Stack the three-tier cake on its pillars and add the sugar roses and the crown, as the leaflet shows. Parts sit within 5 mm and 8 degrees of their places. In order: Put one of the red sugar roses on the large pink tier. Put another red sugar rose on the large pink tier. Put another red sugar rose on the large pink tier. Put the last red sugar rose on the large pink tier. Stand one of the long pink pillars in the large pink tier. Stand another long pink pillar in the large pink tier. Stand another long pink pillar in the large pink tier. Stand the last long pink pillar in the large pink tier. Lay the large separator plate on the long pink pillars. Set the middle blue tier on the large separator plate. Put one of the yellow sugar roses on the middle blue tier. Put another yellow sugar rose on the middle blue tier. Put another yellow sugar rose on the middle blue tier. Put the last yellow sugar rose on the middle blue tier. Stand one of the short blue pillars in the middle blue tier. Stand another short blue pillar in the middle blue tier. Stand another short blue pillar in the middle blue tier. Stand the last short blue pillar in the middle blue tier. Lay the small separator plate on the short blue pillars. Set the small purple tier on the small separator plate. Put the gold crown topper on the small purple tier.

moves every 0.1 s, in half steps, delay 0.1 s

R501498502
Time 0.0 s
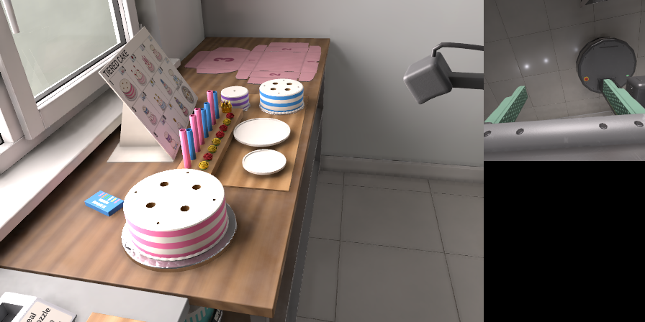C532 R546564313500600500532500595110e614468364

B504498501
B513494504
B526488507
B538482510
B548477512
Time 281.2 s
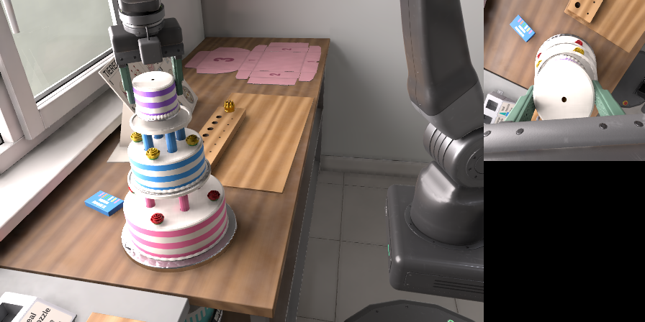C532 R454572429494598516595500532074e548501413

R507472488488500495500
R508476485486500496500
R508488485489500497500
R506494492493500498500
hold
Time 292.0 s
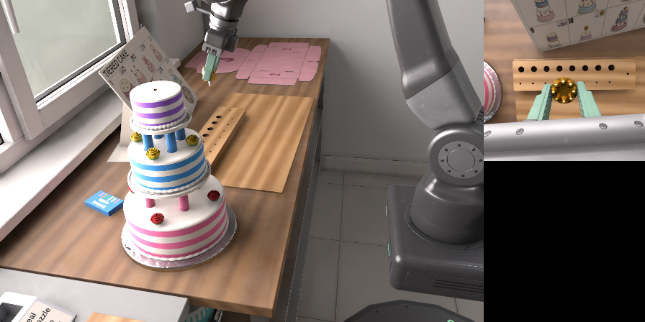C532 R469593508466594508521500598035e553502443

R485444402
R483444403
R483444405498498501500
R483444405
R483446403500498500500
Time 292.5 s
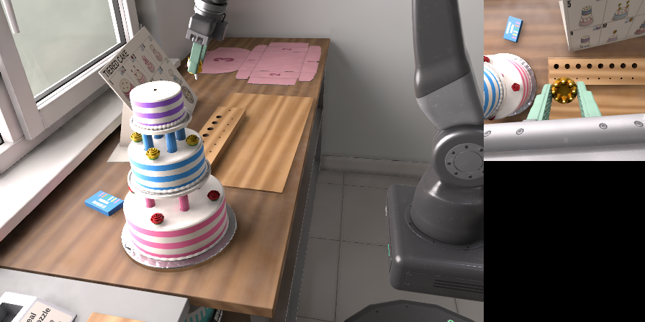C532 R465579485467594507520500598035e559498433

R485446402500498500500
R485446402
R483448403
R483448403
R483450403500498500500
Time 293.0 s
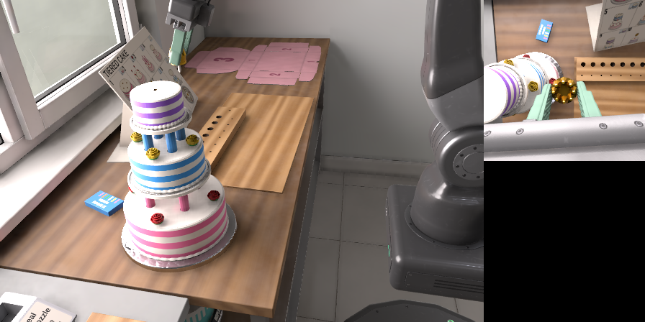C532 R460565459466594507519500598035e565495423

R483452403
R483458403498498501500
R486474415
R489494432
R495518460
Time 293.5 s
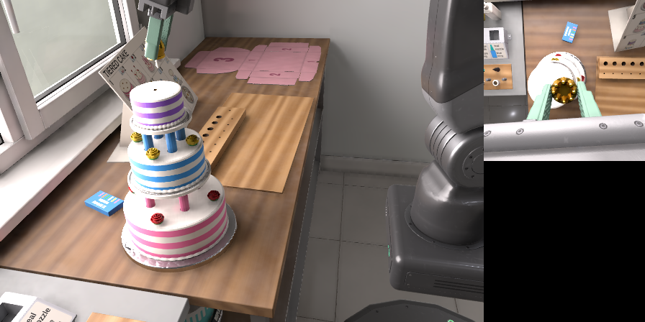C532 R455554432466594506518500598035e566495416

R499534484
R501524496
R502508499
hold
hold
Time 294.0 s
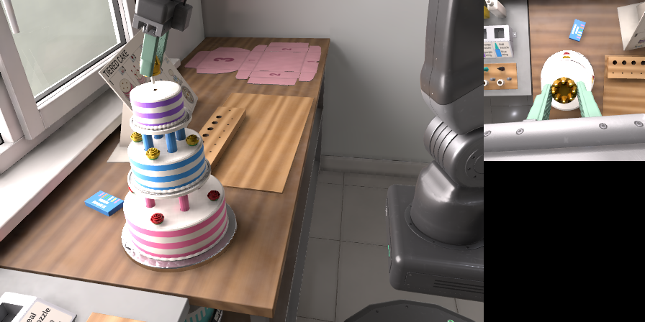C532 R454559428466594506518500598035e565495416

hold
hold
R503500503
hold
hold
R502498501
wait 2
R502504499
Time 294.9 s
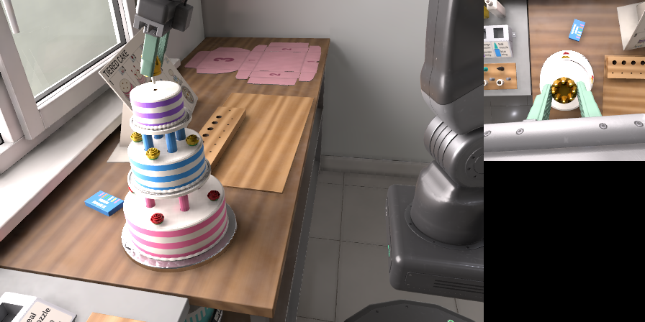C532 R454559428466594506518500598035e565495416

R502510499
R504516501
R504520501
R502526499
R500530500
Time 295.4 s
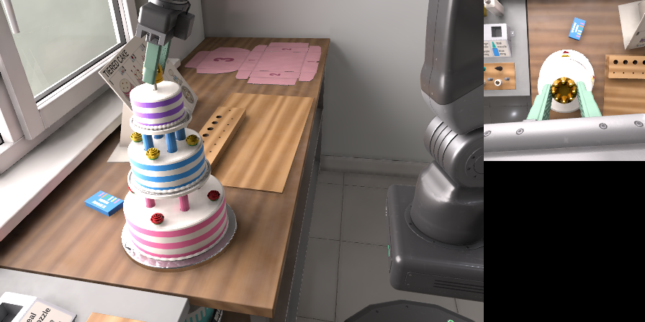C532 R454564428466594506518500598035e565495416

R500520500
R502506501
hold
hold
R502498499500498500513
hold
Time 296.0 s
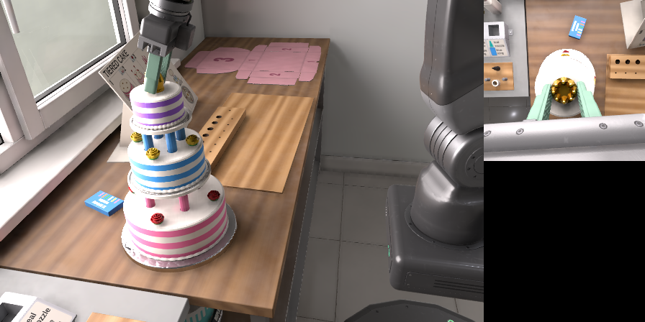C532 R454567428466594506518500598035e564495416

hold
hold
hold
hold
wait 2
R502480501
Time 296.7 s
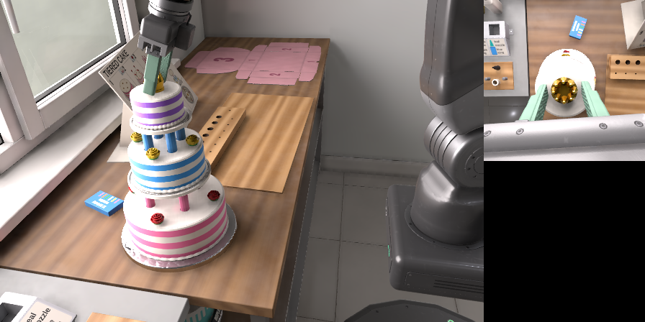C532 R454567428466594506517500598048e564495416

R504460501
R510446499
R522442496
R551448488
R580456481
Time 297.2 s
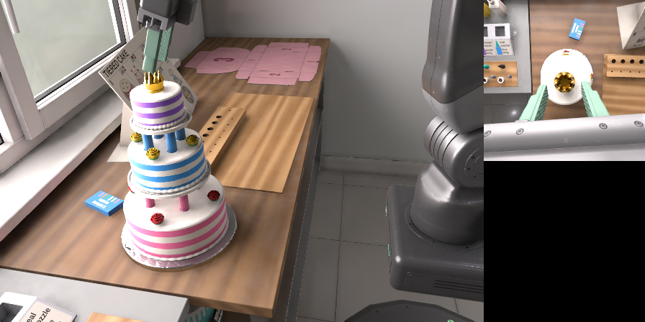C532 R457555428466594506517500598048e567494416

R598464478
R598472478
R590482479
R576494483
R549512488
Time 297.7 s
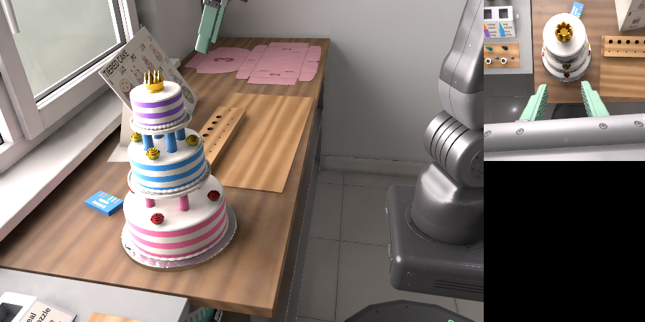C532 R483548422466594506517500598048e595491418

R522526496
R504522499
hold
R500500500
hold
hold
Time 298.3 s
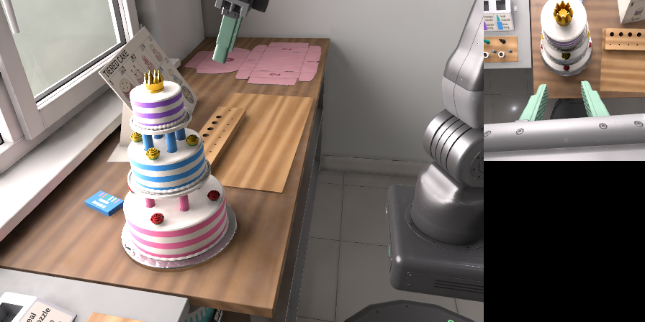C532 R486552421466594506517500598048e598491419

hold
hold
R498500501
hold
R500500500
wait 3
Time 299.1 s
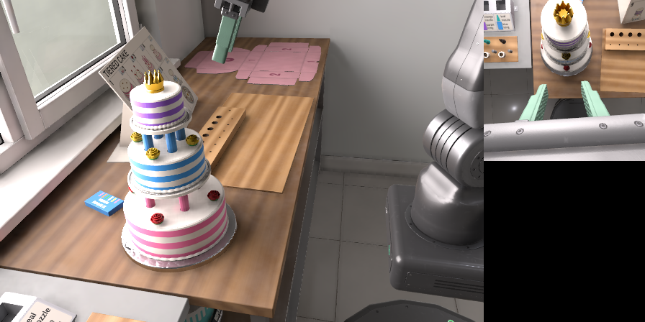C532 R486552421466594506517500598048e597491419

hold
hold
hold
hold
hold
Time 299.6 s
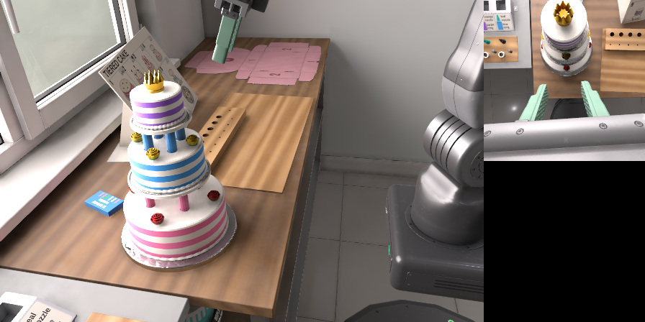C532 R486552421466594506517500598048e597491419

done
